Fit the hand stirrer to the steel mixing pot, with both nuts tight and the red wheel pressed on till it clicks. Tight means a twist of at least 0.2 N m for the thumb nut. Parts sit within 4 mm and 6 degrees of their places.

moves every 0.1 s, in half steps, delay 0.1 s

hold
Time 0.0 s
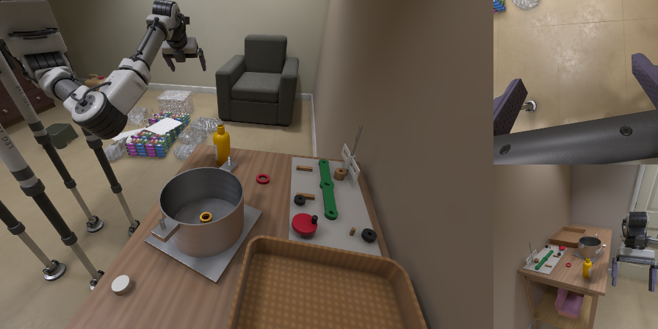C536 R442558488504580560600498496110e411558379

Re494480490
Re485448478
R500498500e476428469
hold
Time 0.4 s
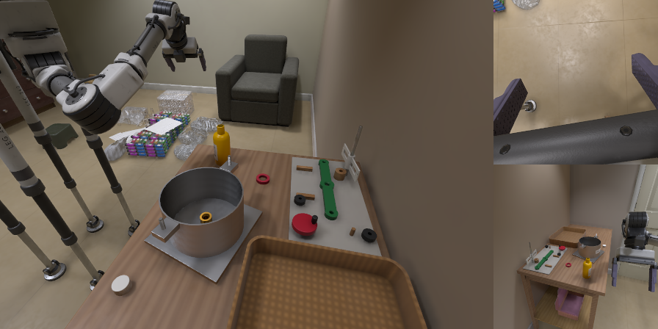C536 R442558488504580560600498496110e408549375

R499500502e473418478
Re465398476
Re467406486
Re470422493
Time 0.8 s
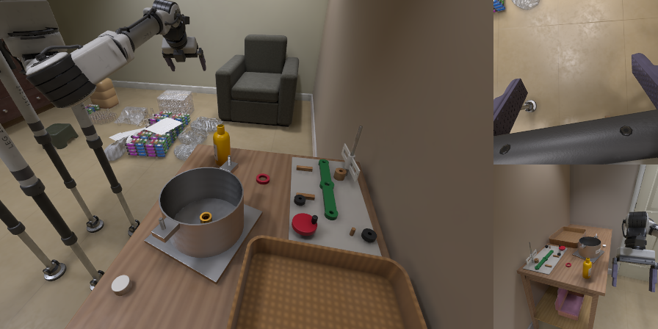C536 R442558488504580560600498496110e402531372

R500500500e470422500
Re472426505
Re482452504
hold
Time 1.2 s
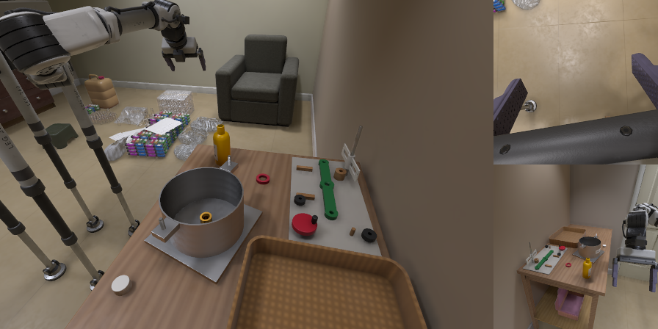C536 R442558488504580560600498496110e397517372

hold
hold
hold
R500498500
R500486500e500484500
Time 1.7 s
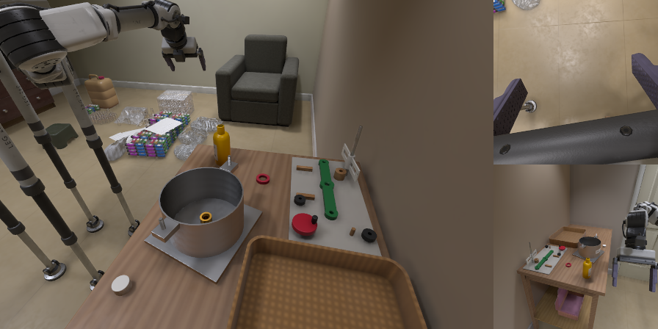C536 R442558488504580560600498496110e397517372

R500468500e500466500
R500454500e500454500
R500448500e499452502
R500450500e499454502
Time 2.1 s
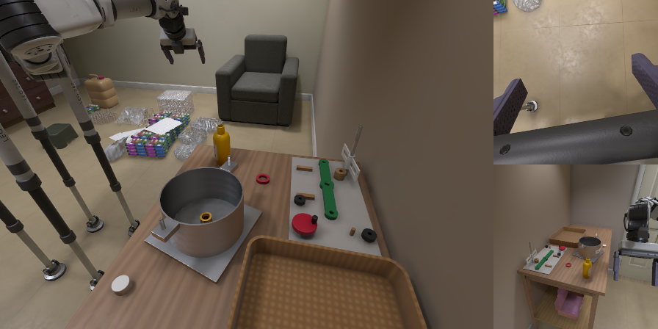C536 R442549488504580560600498496110e396508372

R500454500e500458500
R500456500e500458500
R500464500e500460500
R500480500e501470498
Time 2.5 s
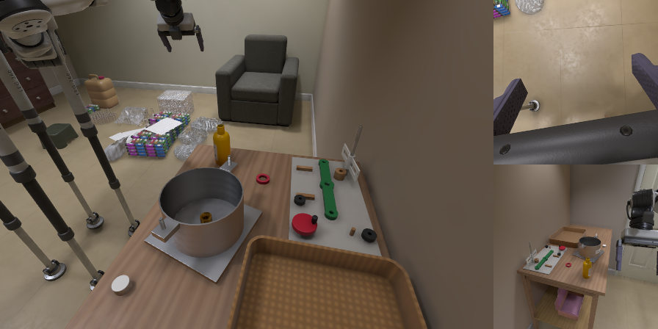C536 R442539488504580560600498496110e396499372

Re501488498
hold
hold
hold
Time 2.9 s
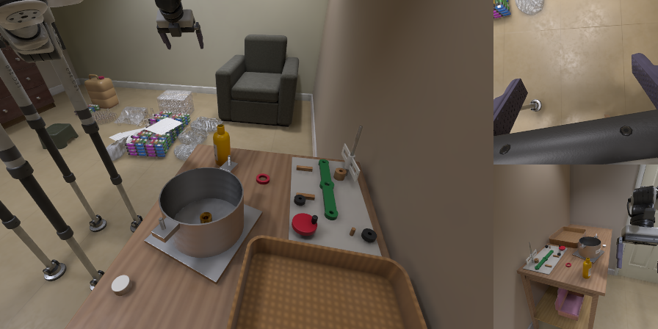C536 R442539488504580560600498496110e397497372

R500498500
B503501498
B510504492
B521509483
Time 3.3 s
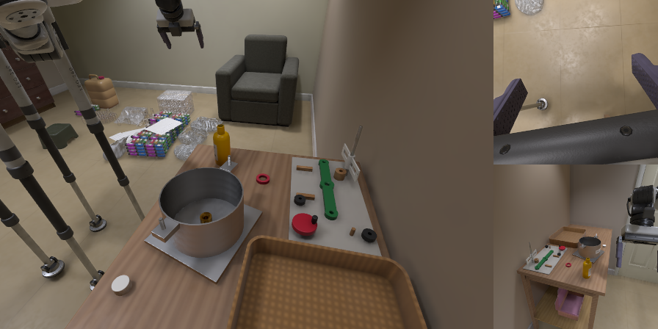C536 R443538487505580560600497495110e398497371

B533514474
B543518467
B551521461
B557522457
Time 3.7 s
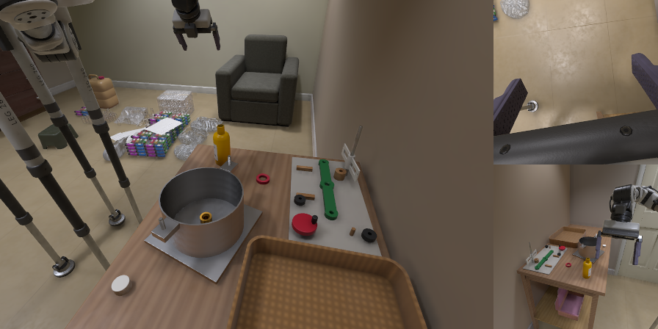C536 R465539475511580559599498486110e408497365

B560523455
B560523454
B558523455
B554522457
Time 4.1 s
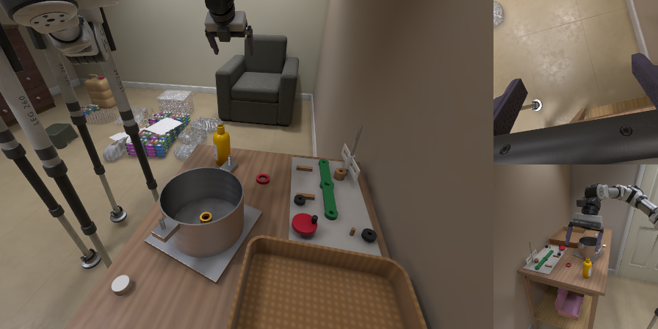C536 R495539455518580557596498472110e423497353

B548519462
B540516469
B531512476
B520508484
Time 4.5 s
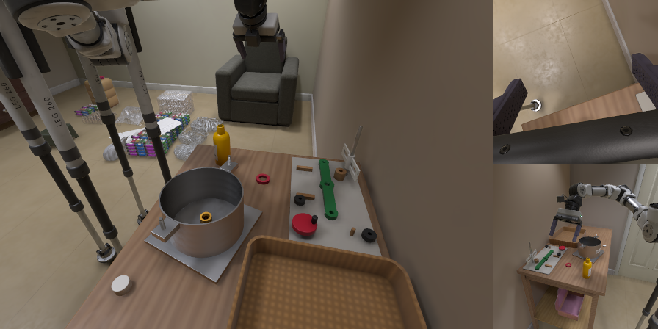C536 R513539438524580555593498463110e432497344

B508504493
hold
hold
hold
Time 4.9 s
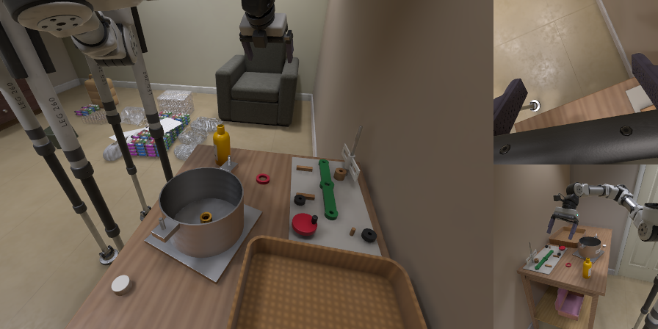C536 R515539436525580555592498462110e433497343

hold
hold
hold
R514508487500504500460
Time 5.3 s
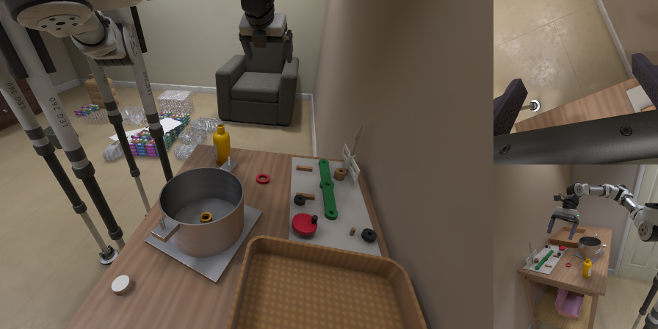C536 R515539436525580555592498462110e433497343

R529518472501510498460
R543524460503516499460
R555528450503520499500
R563534443501522498460e504510497
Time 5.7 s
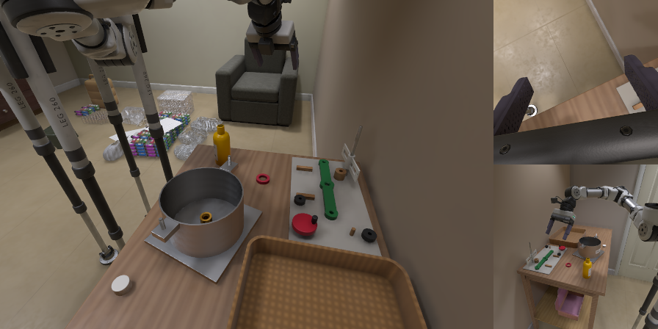C536 R524544428531579553588498452082e433500342

R569538437502524496462e505510498
R571540434504524497500e508516498
R572540432504526497500
R572538432505526496500
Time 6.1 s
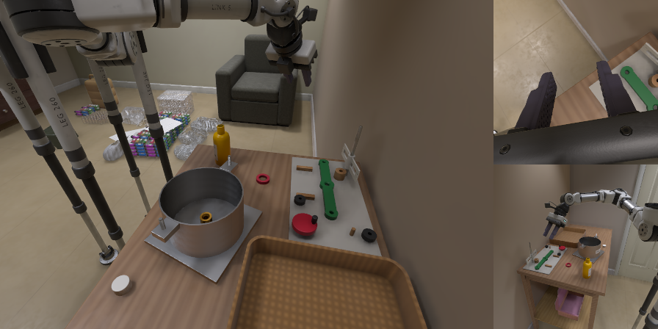C536 R539552414541577548578498437044e435504342

R571538434505524496500
R571540434505524496500e520522502
R571538434506526494500
R565534440506524494500
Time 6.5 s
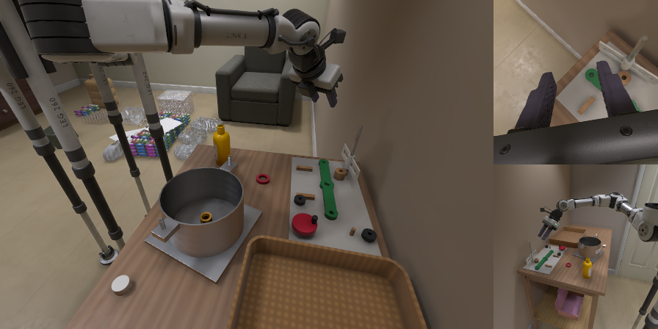C536 R555561400552574543565499424044e439510342

R558530445505520496500
R544524458504514497500
R532516472504510497500
R519510483501508498500
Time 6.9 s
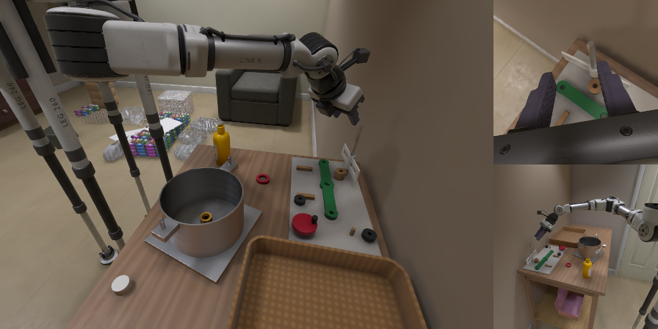C536 R565566391558571540556500417044e443516342

R509504491
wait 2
R500500500
hold
R500502500500500500492
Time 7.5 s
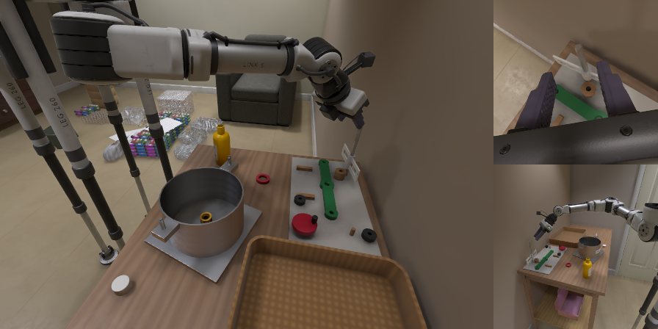C536 R566567390559571538554500416044e444516343

R508510502e507498504
R520520504
R529530509
R533538514
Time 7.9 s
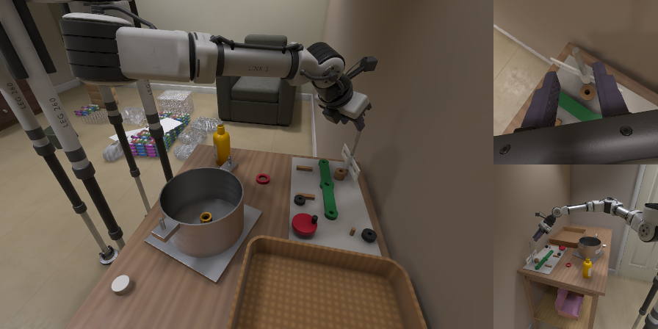C536 R570571391559571538555500416036e448518344

R533540518
R532536517
R526530514
R521524512
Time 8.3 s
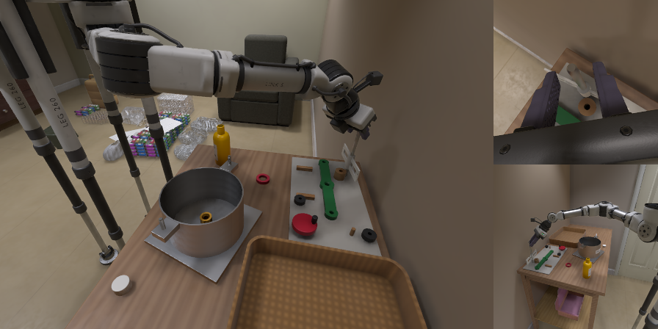C536 R577578394559571538555500416036e455523348

R515518510
R511512506
R504506505
hold
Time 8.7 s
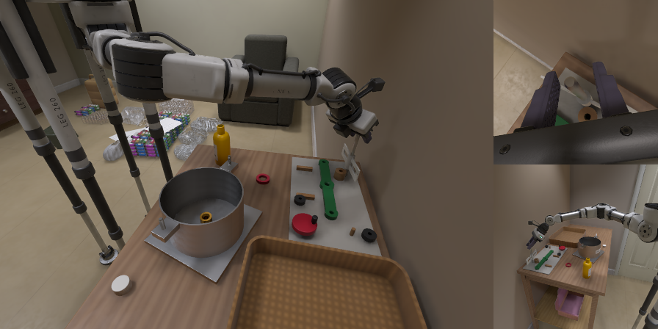C536 R579581396559571538555500416036e457525350

hold
hold
R500500500500500500464
hold
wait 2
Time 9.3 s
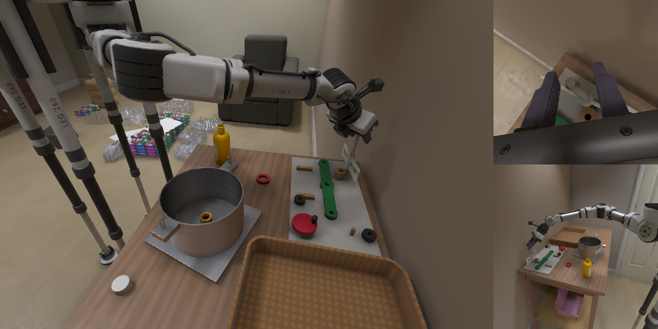C536 R579581396559571538555499416025e457525349

hold
hold
hold
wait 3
R500484500
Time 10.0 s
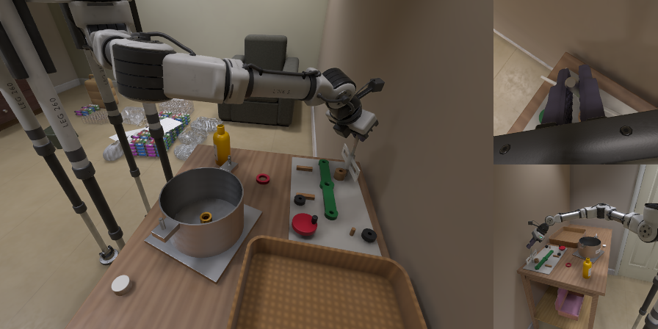C536 R579581396559571538555499416009e457525349

R498468499e498478499
R491454495e491470495
R482450492e476468489
R466448483e462466482
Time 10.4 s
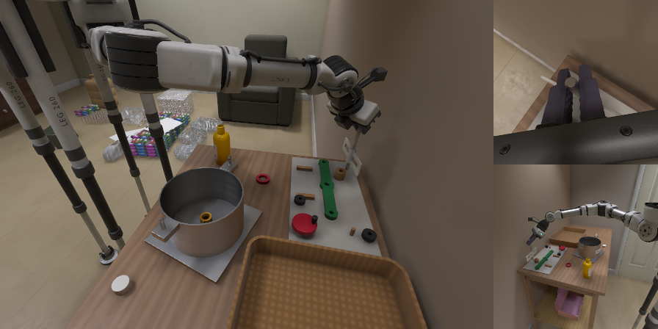C536 R577573395559571538554499416009e455519348

R449446477
R431450469
R416460463
R409462457e404478468
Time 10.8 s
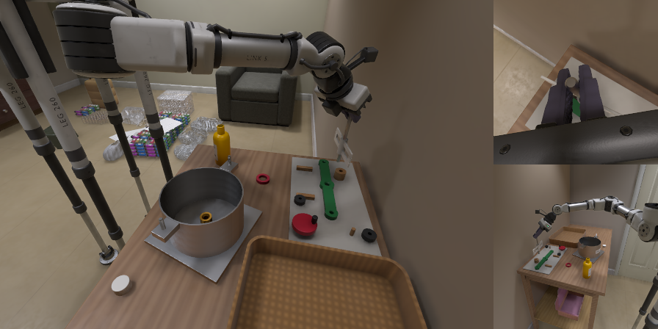C536 R563562388560571538554499416009e440513342

R405464457e401480473
R403464456e396486477
R403466456e393492482
R403466456
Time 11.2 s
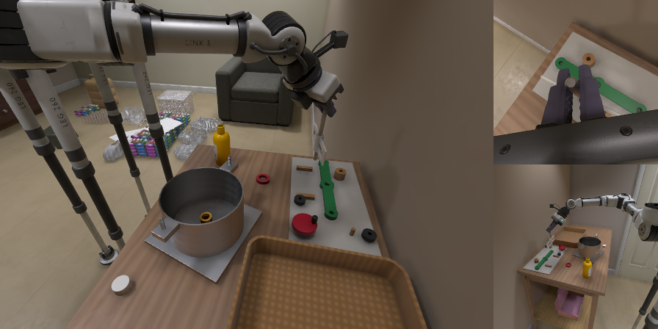C536 R542555379559571538554500416009e418509337

R403466456500500500500
R403464456
R403466456e400506507
R404470454e402508512
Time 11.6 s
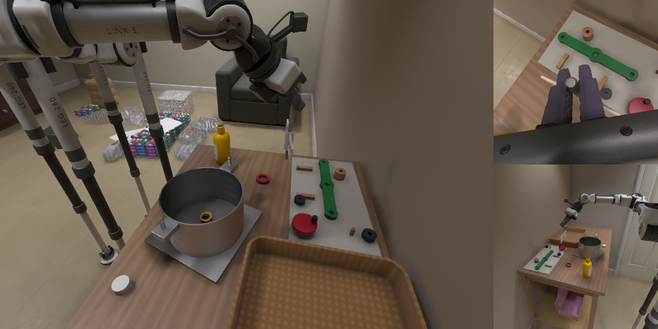C536 R521547369560571537554499416009e395510337

R404478454e402518517
R405492457e409526521
R407506458e409530525
R408524456e414540528
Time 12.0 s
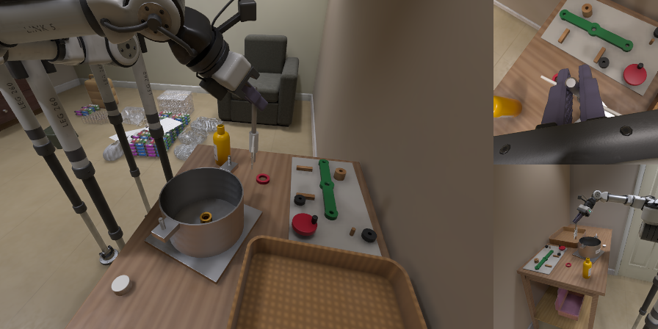C536 R501545359560571538554500416009e375514341

R409536457e416546532
R418542462500500500500e430544532
R429540468e441534532
R446532475e459526525
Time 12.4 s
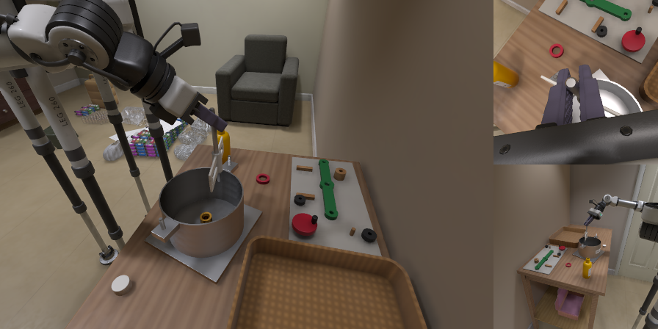C536 R483553350560571538554499416009e359523348

R460524481e472518519
R477514487
R489508496
R496502498
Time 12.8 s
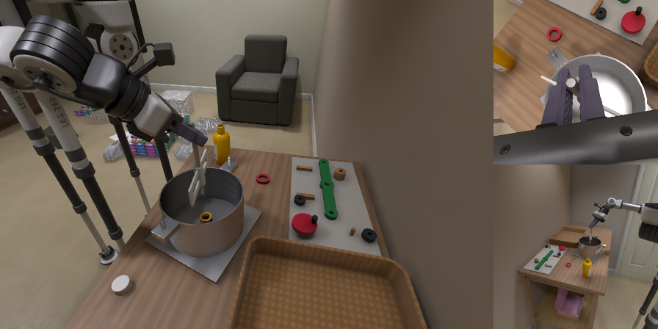C536 R477557348560571538554500416009e355526351

R498500499
hold
hold
R502512496
R504528493
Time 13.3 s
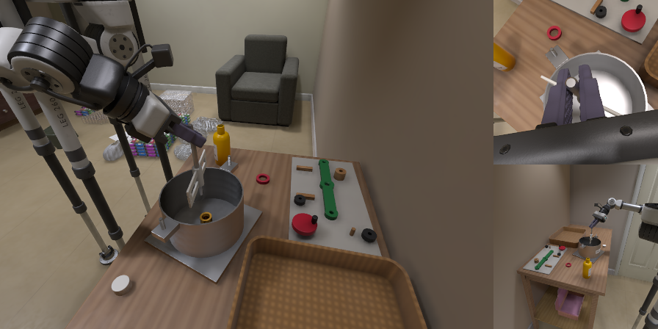C536 R477557347559571538554500416009e355527351

R504542493
R504550493
R503552495
R501548498e499518502
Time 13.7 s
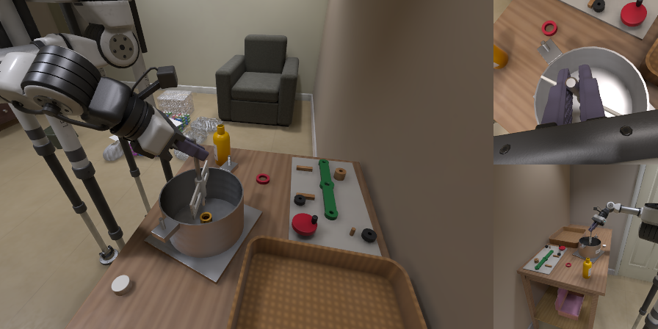C536 R478567346559571538554500416009e356533350

R500540500e499510502
R500532500
R501526498
R500524500
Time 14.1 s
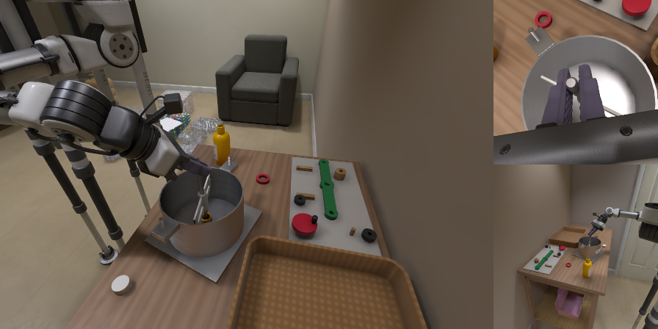C536 R478575346559571538554500416009e356535351

R500520500
R500514500
R498508499
hold
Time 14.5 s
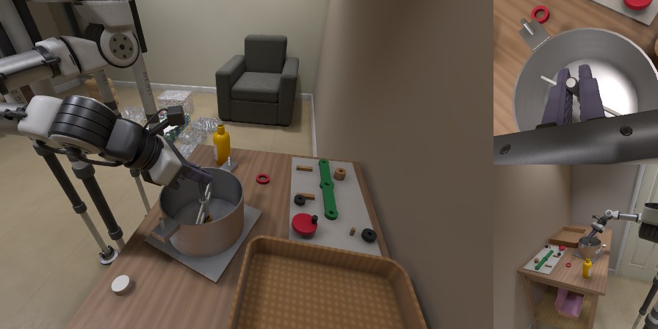C536 R478579346559571538554500416009e356537351

hold
hold
R500500500500500500535
hold
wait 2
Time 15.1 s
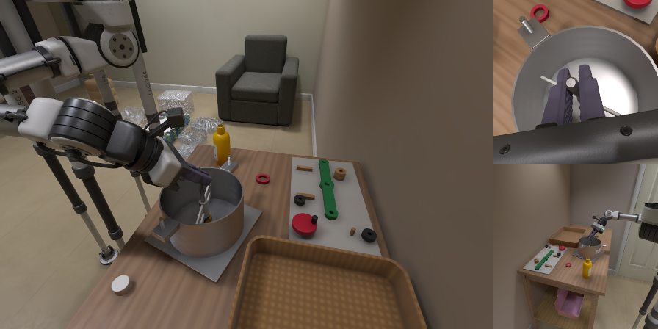C536 R478580346559571538554500416016e356537351

hold
hold
hold
hold
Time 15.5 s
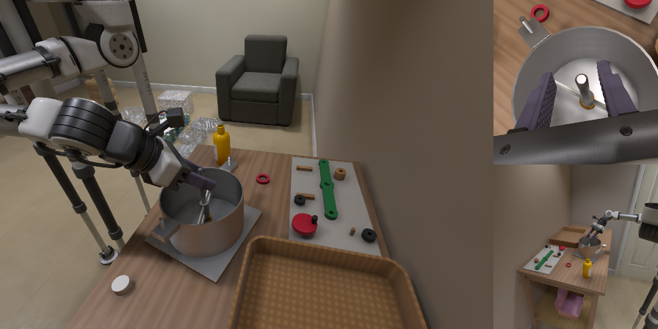C536 R478579346559571538554500416044e356537351

hold
hold
hold
hold
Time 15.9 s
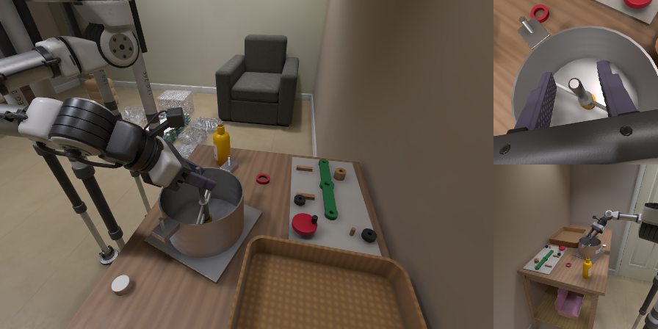C536 R478579346559571538554500416044e356537351

hold
hold
hold
hold
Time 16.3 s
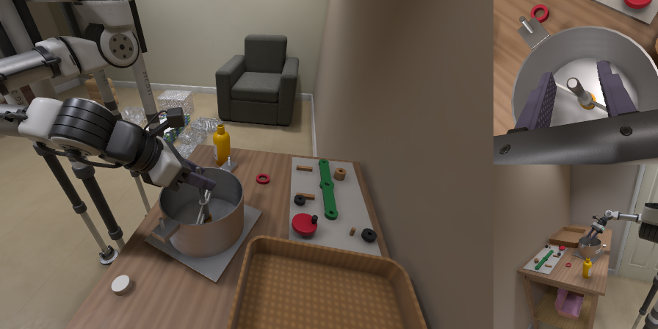C536 R478579346559571538554500416044e356537351

hold
hold
R496484498
R495468497
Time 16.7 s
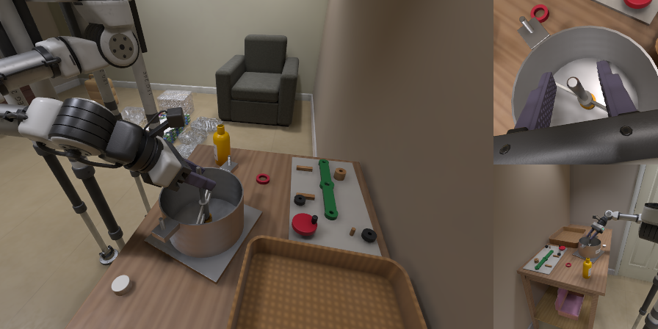C536 R477578346559571538554500416044e355537351

R496456498
R503450499498496499494
R520450504497492501500
R539456512496488503500e541464470
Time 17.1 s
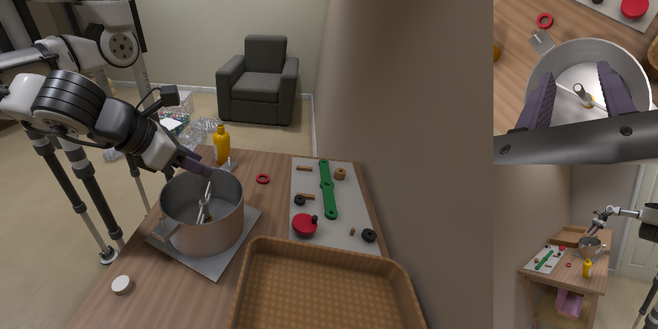C536 R479568346558572539556499417044e357532349

R560468519495484504500e563462460
R577480526495480504500
R587498529494478503500
R589514529494478503500
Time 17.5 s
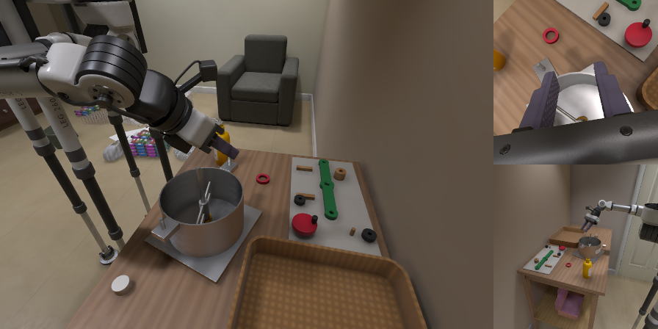C536 R494563351550575543568498426038e375526340

R587530529494478503500
R586540531494476503500e608506475
R582550529495476504500e610514483
R581558526496476503500e610520490
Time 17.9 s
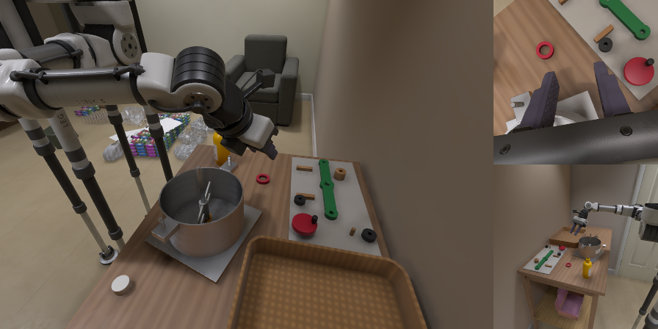C536 R513572358539578548580497440038e399528335

R581560526496476503500
R580558528496476503500
R580558528496476503500
R580560528497476501500
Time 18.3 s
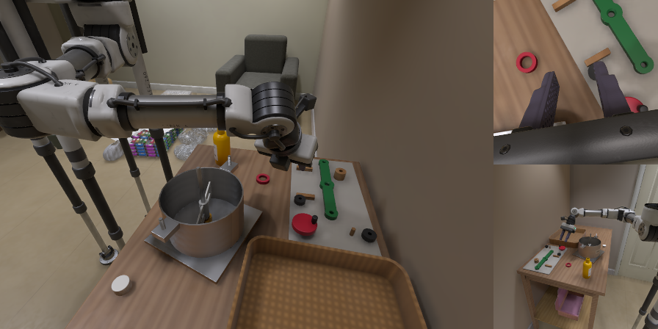C536 R530585364527580553590498456038e423534336

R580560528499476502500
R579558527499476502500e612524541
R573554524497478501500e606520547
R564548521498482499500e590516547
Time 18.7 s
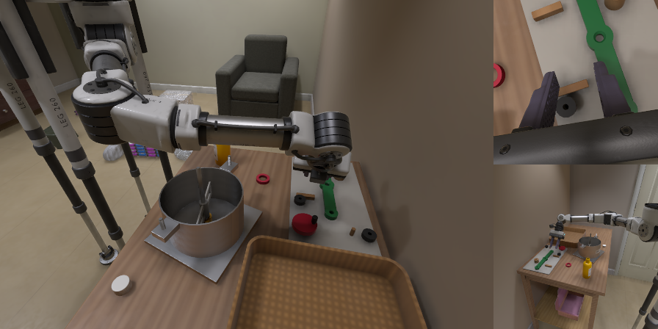C536 R547597370516581556596499473038e447540345

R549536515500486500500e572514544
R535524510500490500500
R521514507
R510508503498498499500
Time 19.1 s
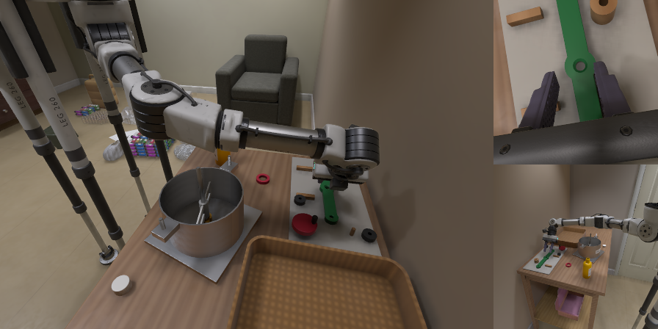C536 R555603373511581558598500481038e459543353

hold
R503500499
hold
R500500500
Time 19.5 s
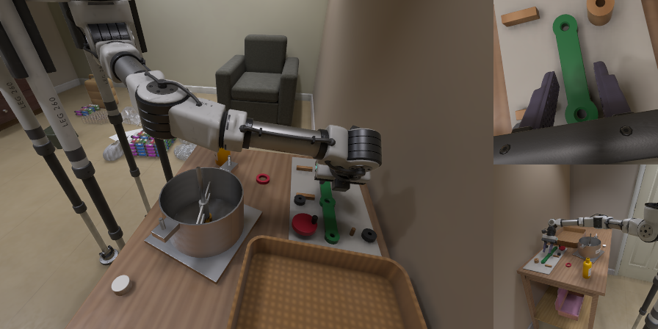C536 R556603373511581557598499482038e460543353

R499500497
R495502484492500502500
R492502468485500503500
R488502452477500504500
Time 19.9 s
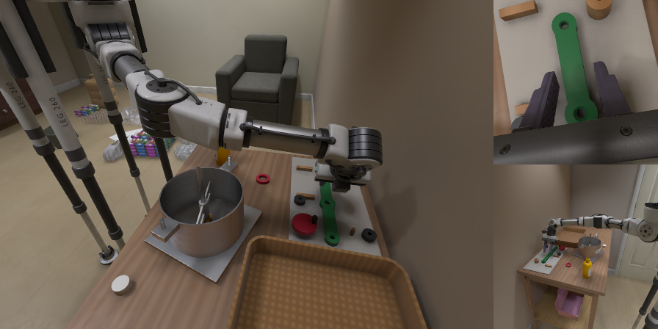C536 R555604370510584553598499482038e460541353

R484502441474500506500
R483502436471500507500
R485504437471500507500e500464496
R487502449475500504500e501472494
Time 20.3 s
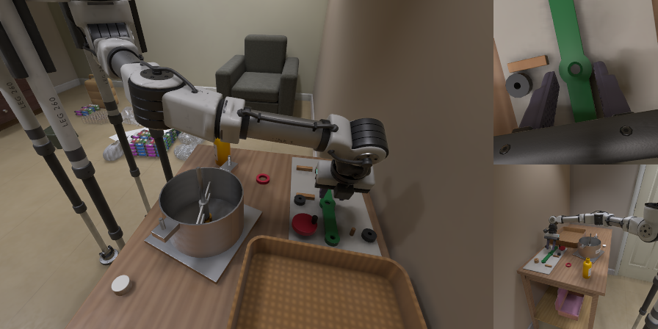C536 R552604356507594534598500482038e459535351

R491500463482500504500e495482497
R494502478489500503500
R499500490
R499500497
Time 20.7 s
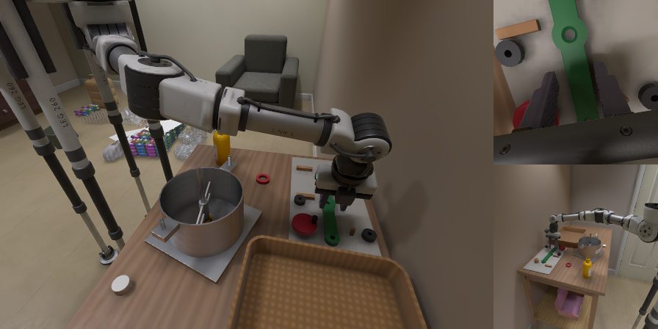C536 R550604351505597525598500482038e459533351

hold
hold
hold
R502508508
R503518515
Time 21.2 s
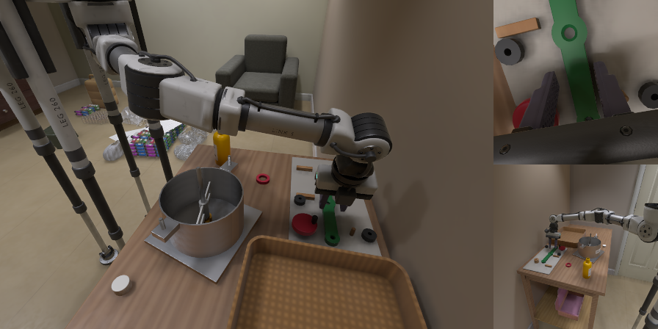C536 R550605351505597525598500482038e459533351

R503528515
R502534508
R503530504
R502520501
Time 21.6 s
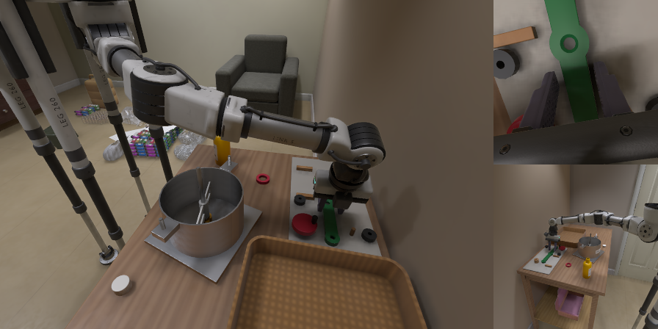C536 R551611353505597525598500482038e460537352

R500510500
hold
hold
hold
R500500500498500499462
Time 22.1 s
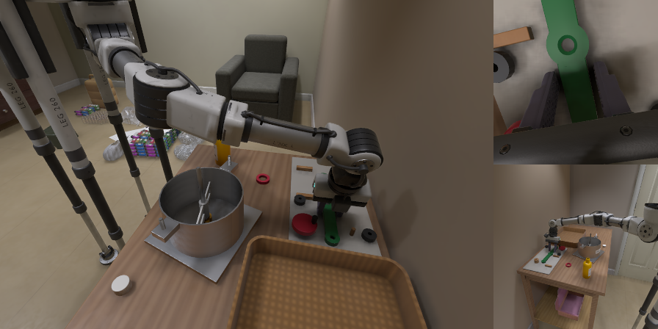C536 R551612353505597525598500482038e460538352

hold
hold
hold
hold
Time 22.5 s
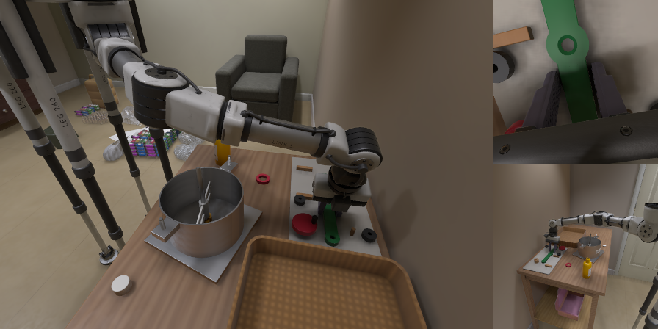C536 R551612353505597525598499482028e460537352

hold
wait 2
R498484499
R498466499500502500500
R494446499e491468488
